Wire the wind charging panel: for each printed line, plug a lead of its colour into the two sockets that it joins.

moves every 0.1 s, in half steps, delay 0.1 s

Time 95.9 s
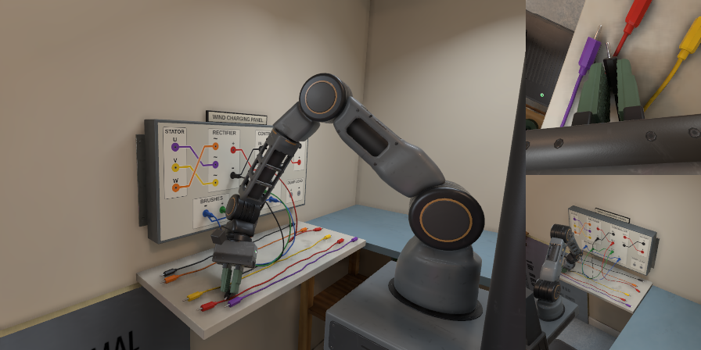C508 R482592402489584446402500520012e533481407

R511448505506506499500
R520454500514514497500
R529476491521522494500
R531480491523526493500
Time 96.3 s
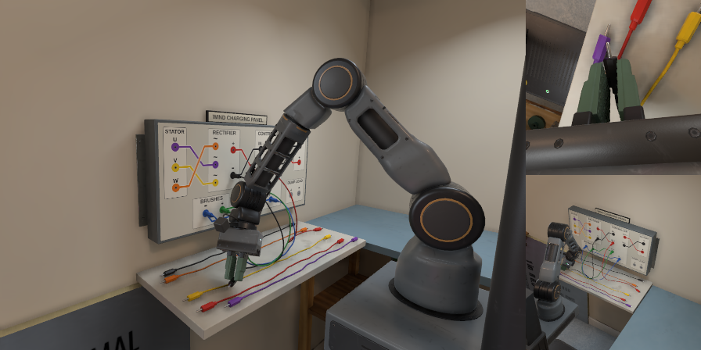C508 R485584402487587453404500527012e538475403

R530472495521528494500
R527460505513532493500
R522450514508536495500
R518440520504538498500
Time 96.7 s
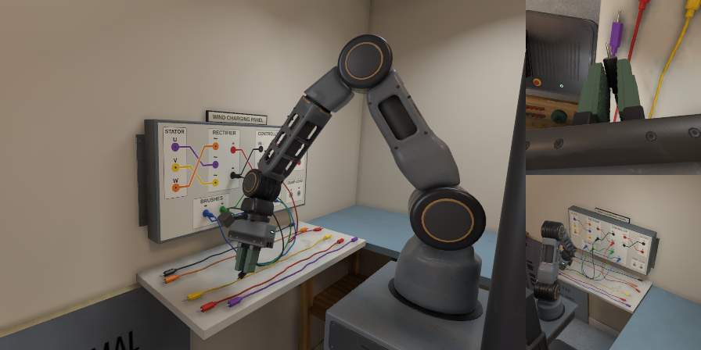C508 R491577402482593468412500548012e549466396

R515434525500538500500
R513432527498536500500
R513434529498536500500
R513434527498538500500
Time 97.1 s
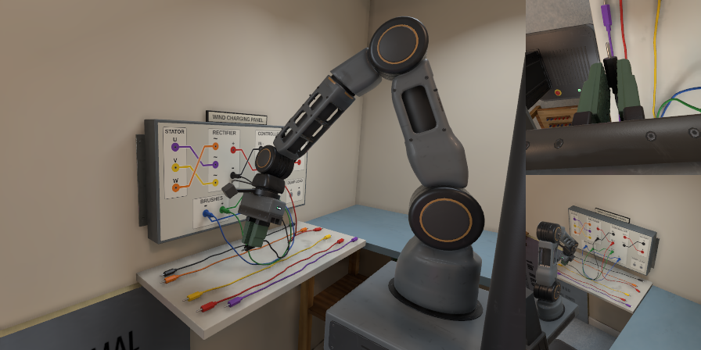C508 R494563407475593475429500570012e562460392

R513434527500538500500
R513432527500536502500
R513432529500536502500
R515432529498538502500
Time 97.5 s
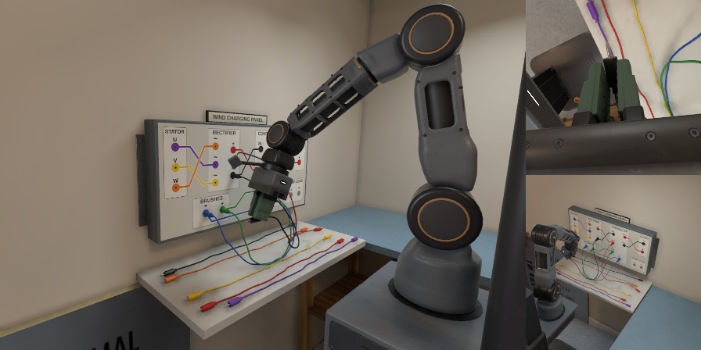C508 R497548413467593482451500587012e574457386

R515434529498538500500
R515434529500538500500
R513434529500536502500
R514436533500536502500
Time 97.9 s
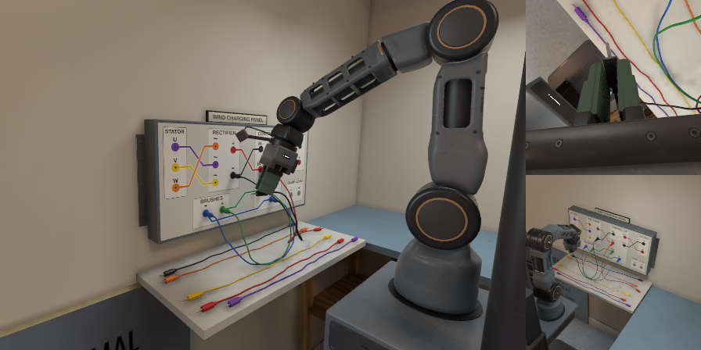C508 R500534419463592492477500597012e583456380

R514438539500538502500
R513444549500538500500
R511452563500538502500
R509466580500538502500
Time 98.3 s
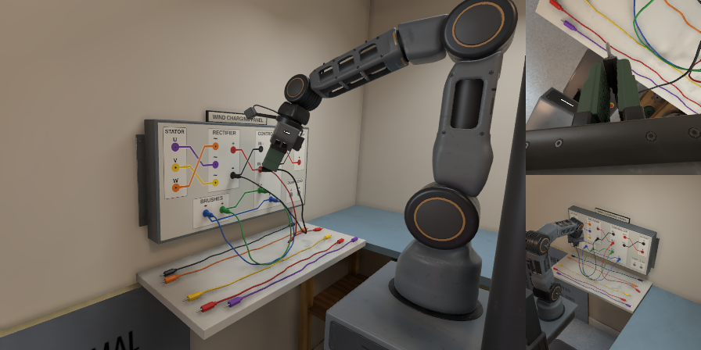C508 R503521429461592502505500600012e588456377

R508476590502536502500
R506484594502536502500
R506490592502538502500
R506496590502538500500
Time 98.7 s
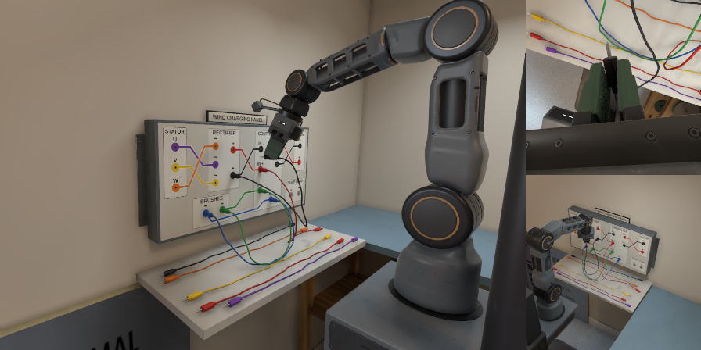C508 R504516448462591513532500595012e583456381

R503498588502538502500
R503500588502538502500
R503500588502536502500
R505502580502532502500
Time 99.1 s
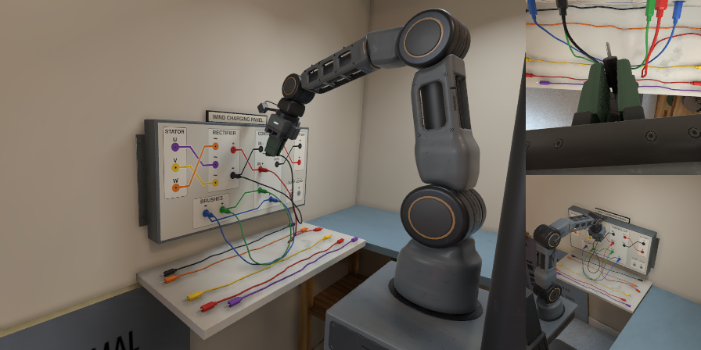C508 R505516467466591524557500582012e576457389

R503502566502526502500
R502500538502516500500
hold
R500500498500500500500
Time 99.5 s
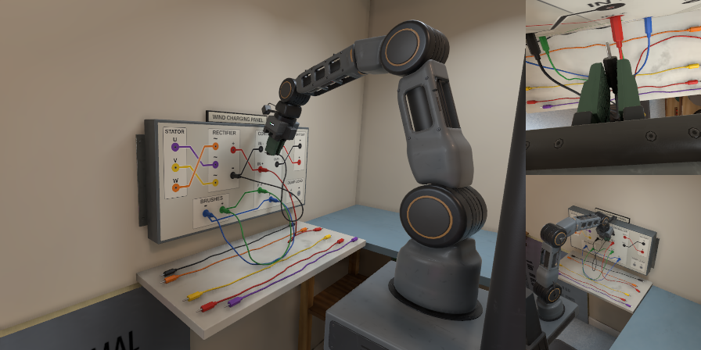C508 R506516478470591530570500572012e572459397

R500500498
hold
hold
hold
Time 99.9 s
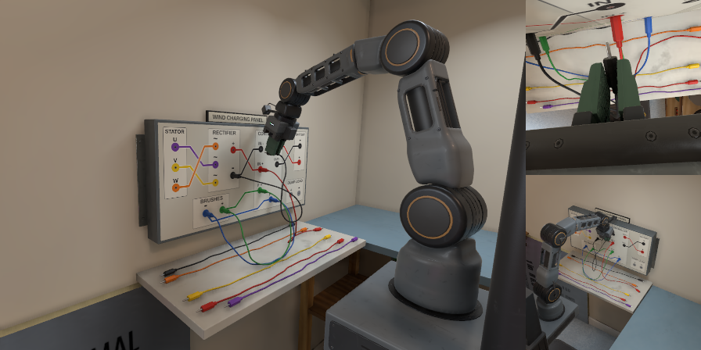C508 R506516478470591529569500572012e572459397

hold
hold
hold
hold
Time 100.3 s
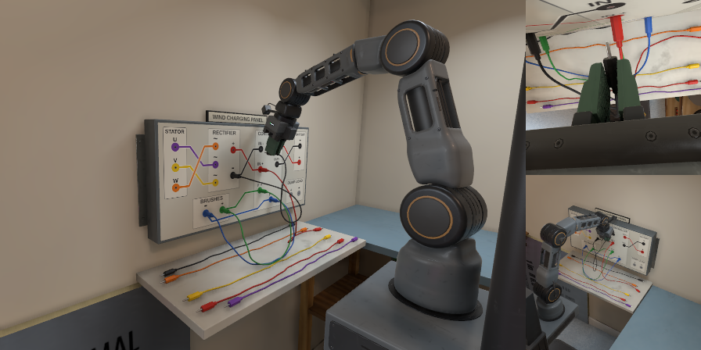C508 R506516478470591529569500572012e572459397

hold
hold
hold
R497492510498500498500
R492484521495500494500
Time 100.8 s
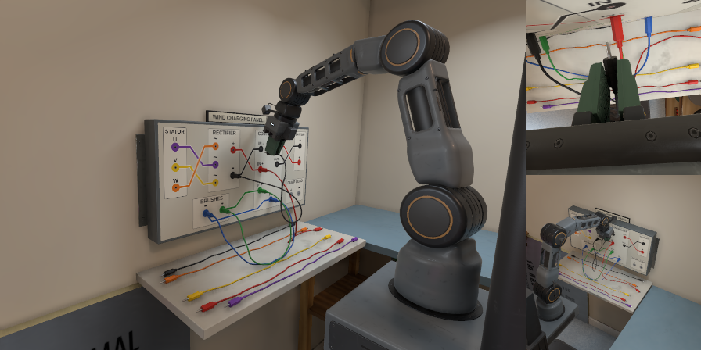C508 R506516478470591529569500572012e572459397

R493486525
R492494521
R494496515
R491498511
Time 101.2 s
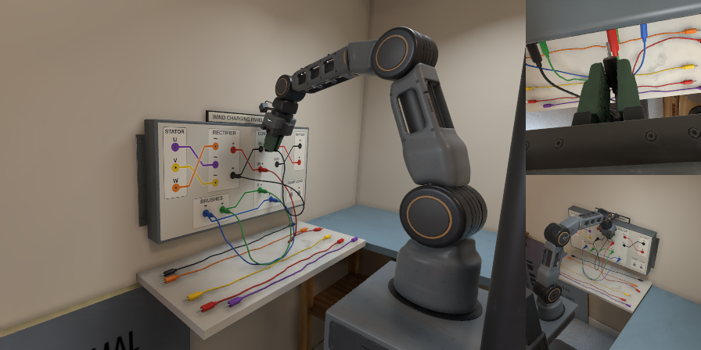C508 R504513483472592527569500572012e569460401

R489500511
R487500511
R486500516
R484500518
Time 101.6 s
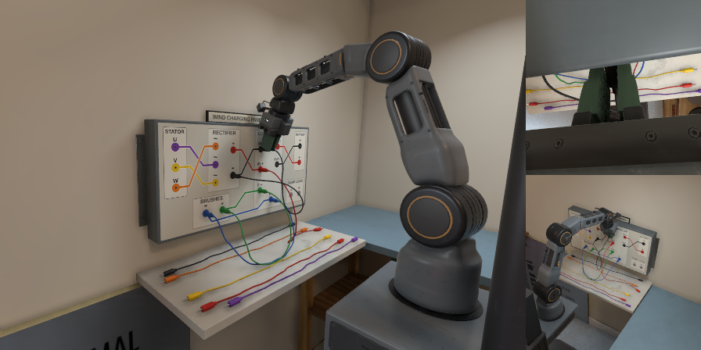C508 R502513485472592527569500572012e567462404

R484500518
R482500520
hold
hold
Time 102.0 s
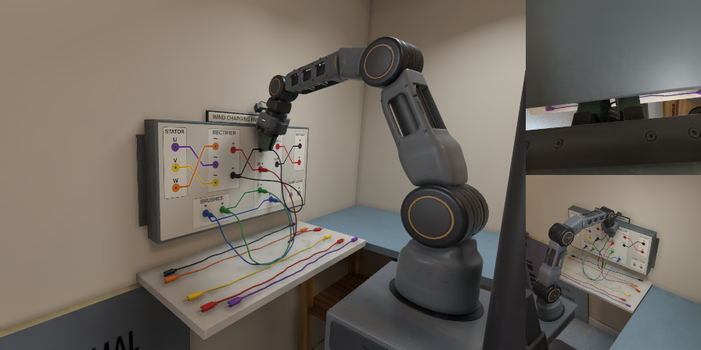C508 R500513486473593526569500572012e564463407

hold
hold
hold
R497500506
R504500500
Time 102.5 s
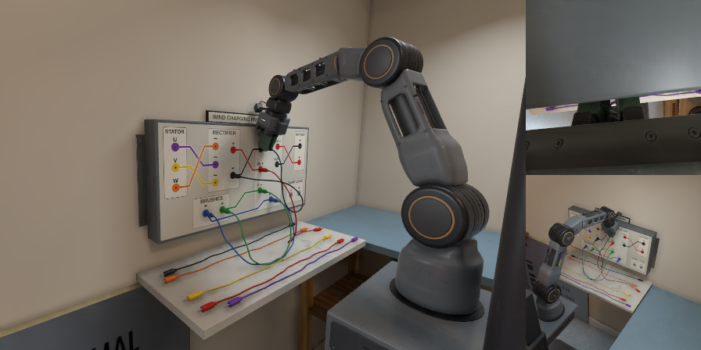C508 R500513486473593526569500572012e564463407

R504500498
R504500498
hold
hold
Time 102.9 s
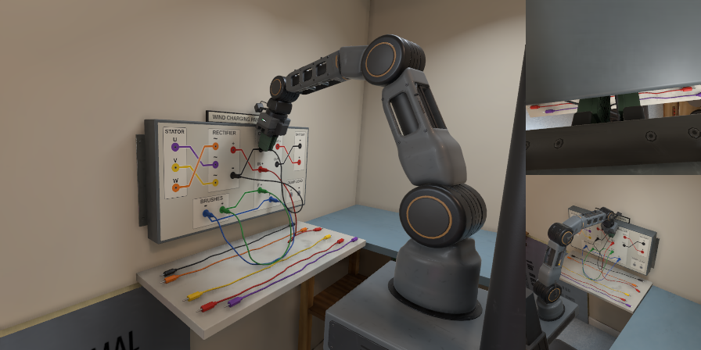C508 R500513486472592528569500572012e565462405

R502500500498500500515
hold
hold
R502500500
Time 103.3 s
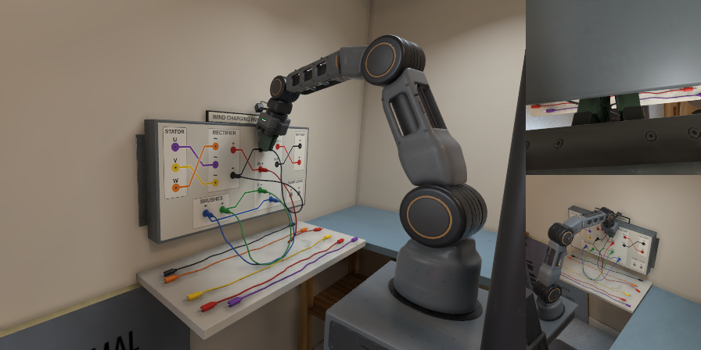C508 R500513486471592527569500572014e565462405

hold
hold
hold
hold
R512474495500502500500
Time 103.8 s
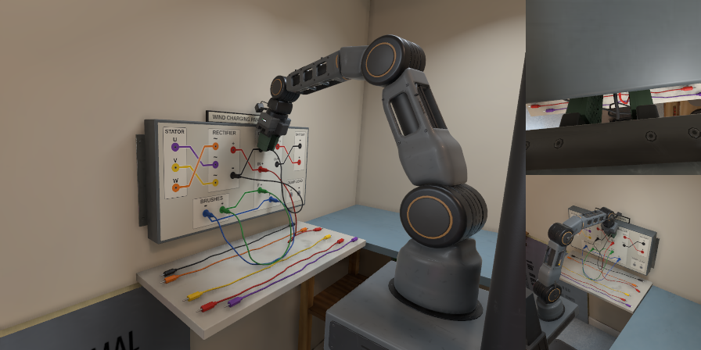C508 R500513486472592527569500572027e565463405

R527452489500506500497
R558456496500518500500
R579480510500532500500
R581506524498538500500
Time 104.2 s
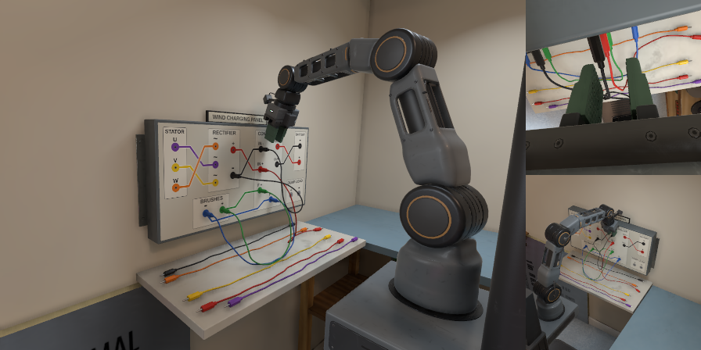C508 R509506486474592530576500565027e569461402

R569526529498538500500
R558540532500538500500
R552546535500540500500
R548550535500540500500
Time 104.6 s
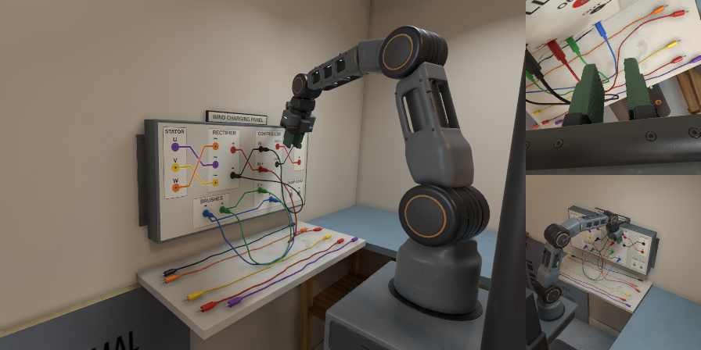C508 R523512492483592535591501541024e573460400

R546554537500538500500
R544556538500538500500
R544556538502538502500
R542558538502538502500
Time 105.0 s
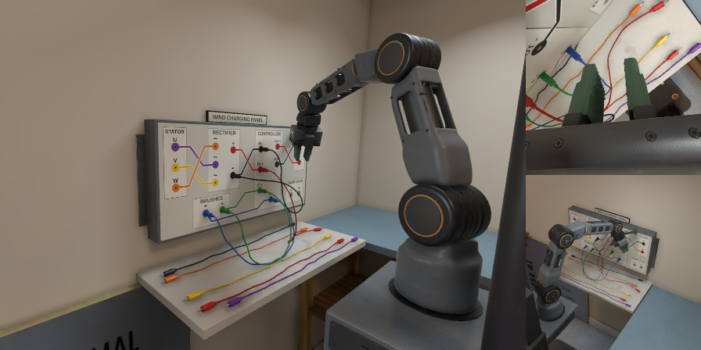C508 R533524500493592538599502513024e572461405

R542560536502538500500
R542560536500540500500
R542558536500540500500
R540558536502538502500
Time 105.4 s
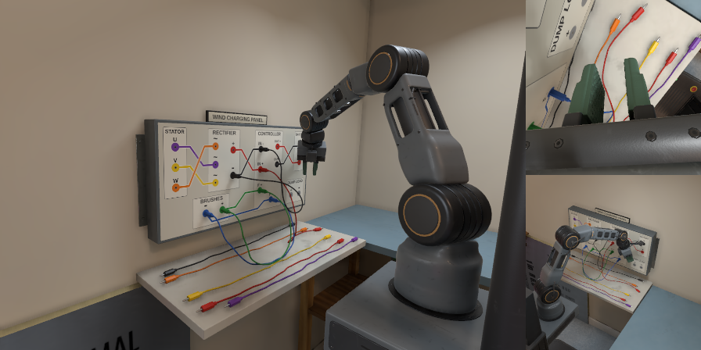C508 R542536508504592539599502484024e571464413

R538560534502538502500
R533562531502538500500
R531564529502538500500
R529564525502538500500
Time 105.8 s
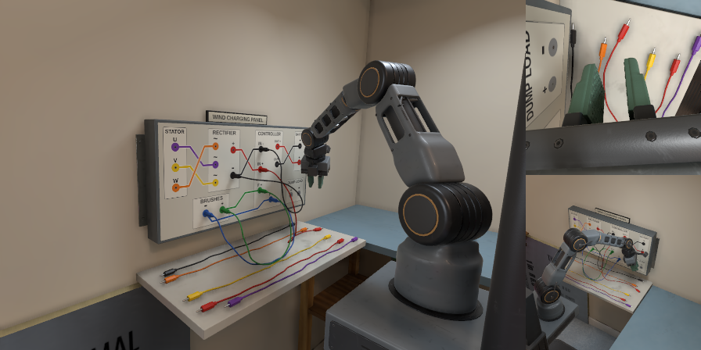C508 R550550515514592537590503457024e569470422

R524566522502540500500
R514570517502540500500
R505572512504538500500
R494576503504538500500
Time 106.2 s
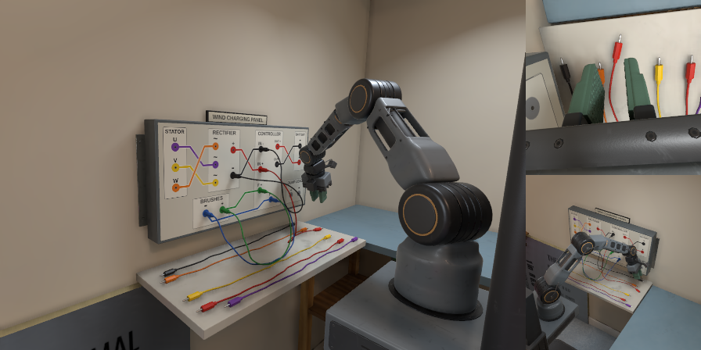C508 R554565520525591532574504433024e567478432

R487578495504538500500
R485572494502534500500
R487558493502526500500
R492534497502516500500
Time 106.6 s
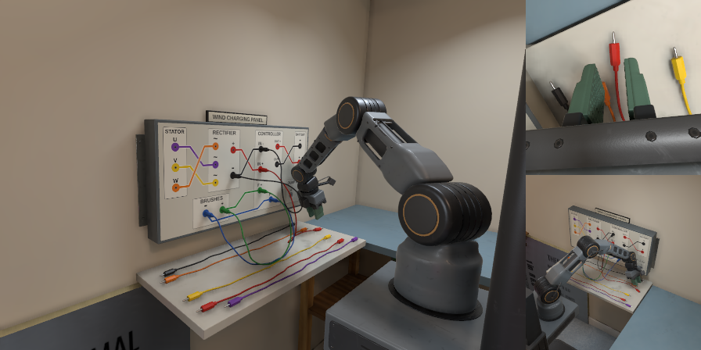C508 R551582519534591526552505415024e561490440

hold
hold
hold
R504514504496492498500
R509528507494488497500
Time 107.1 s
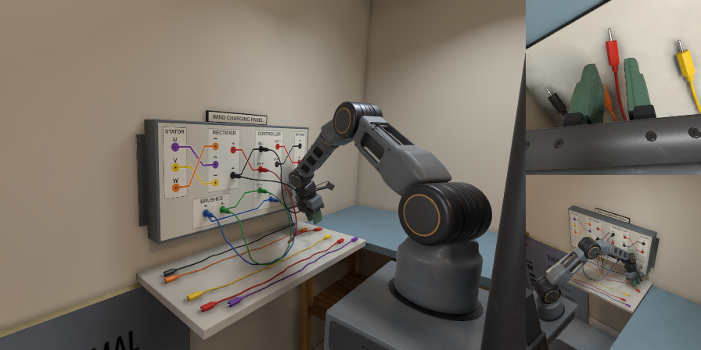C508 R551583519534590525550505414024e561491441

R509536509494488497500
R505536508496490496500
R503532506
R502524502
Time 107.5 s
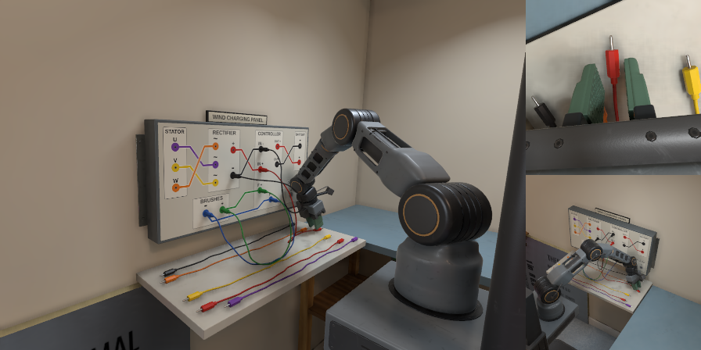C508 R553590520535591524557500418024e561495444

R502512500
hold
R500504500498500500476
hold
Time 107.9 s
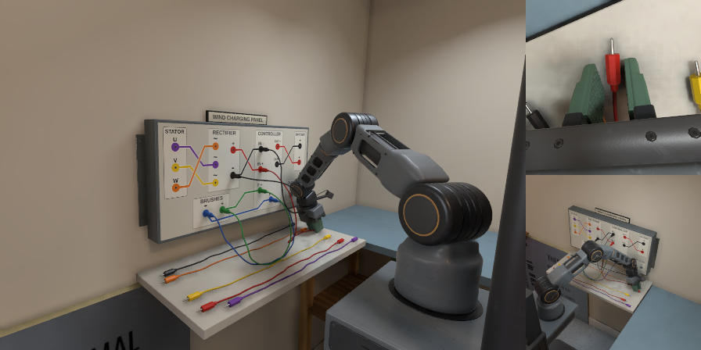C508 R553593521534591525557501418024e560497445

hold
hold
R502504498500500498500
hold
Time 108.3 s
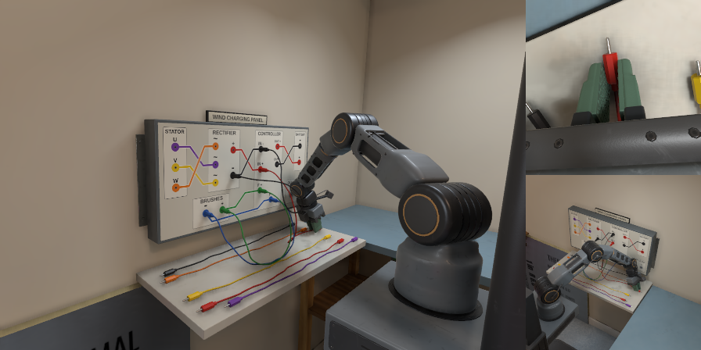C508 R553593521534591524557500418012e560497445

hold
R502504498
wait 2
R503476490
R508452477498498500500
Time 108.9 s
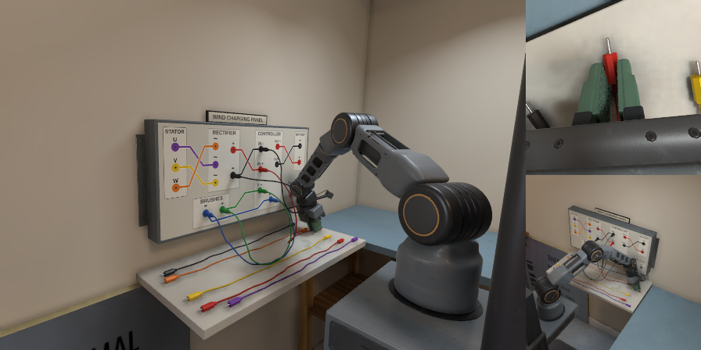C508 R553593520535591524557500418012e560497445

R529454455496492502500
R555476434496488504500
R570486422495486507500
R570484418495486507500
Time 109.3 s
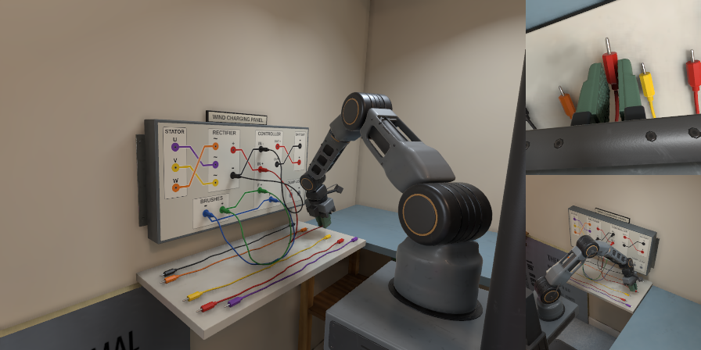C508 R561585510531592525563500422013e565485438

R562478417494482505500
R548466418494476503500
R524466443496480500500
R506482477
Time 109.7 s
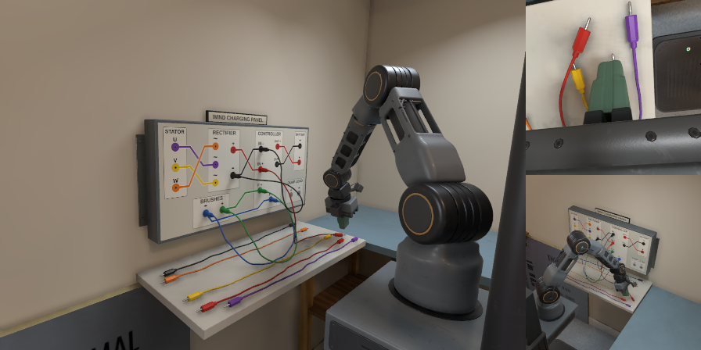C508 R573579493524594526574500432000e574471425

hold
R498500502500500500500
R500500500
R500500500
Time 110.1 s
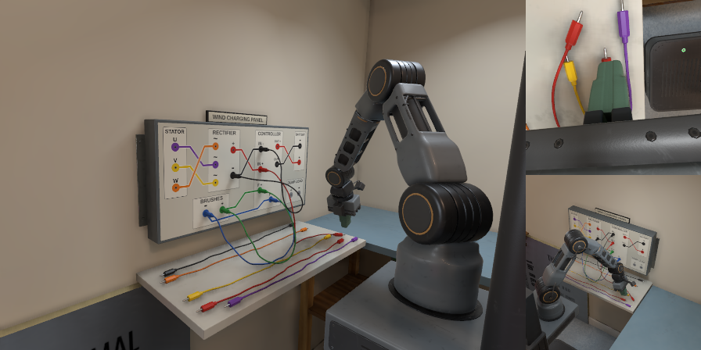C508 R573578491524594526575500434000e575469422

R500500502500500500510
R499502506500508500506
R495506513500516500508
R492510519500524500500
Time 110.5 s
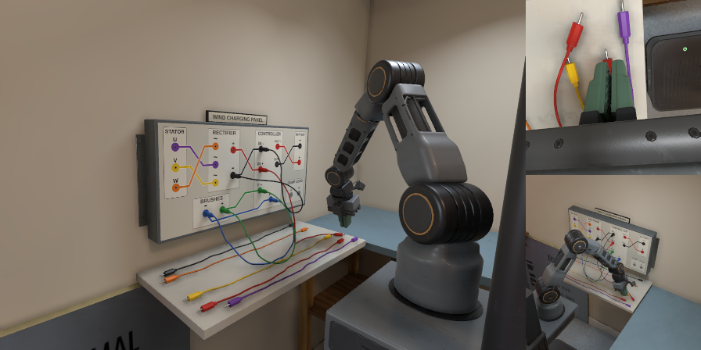C508 R573578492525594526572500431008e575469423

R491512525500530500500
R491514527500534500508
R491514527500536500508
R491514527502536500500
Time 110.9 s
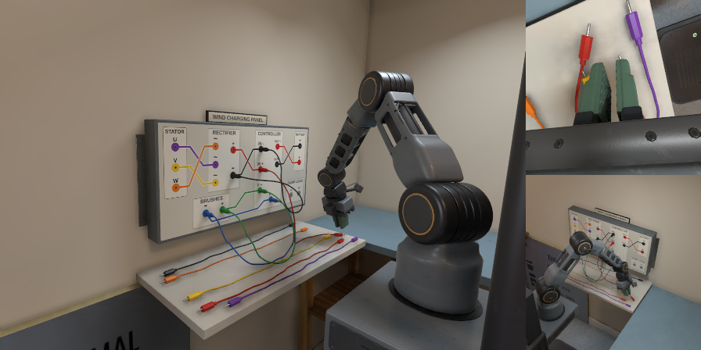C508 R571581497530594519555500417014e572474428

R491514527502534500504
R491514527500534500500
R491514527500532500500
R490512523500528500500
